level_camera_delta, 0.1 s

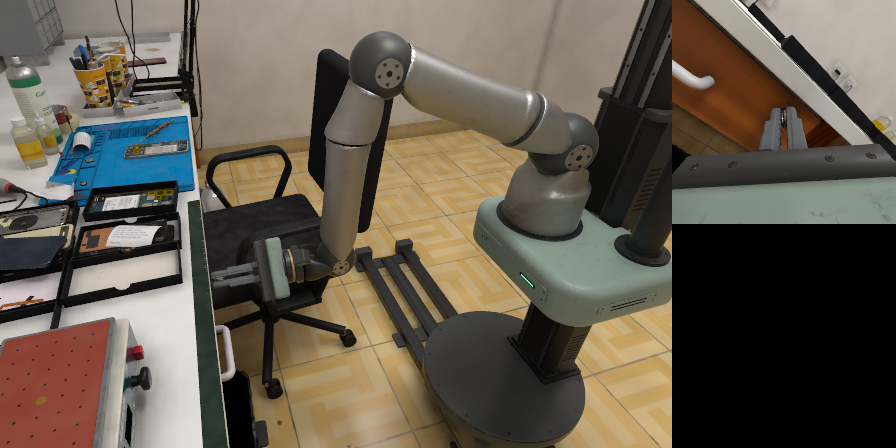R -212 546 601, -95 0 -30, -20 -74 64, 6. Camera 614, 0 57 82, 100 0 0

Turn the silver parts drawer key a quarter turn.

R500501500461500487494
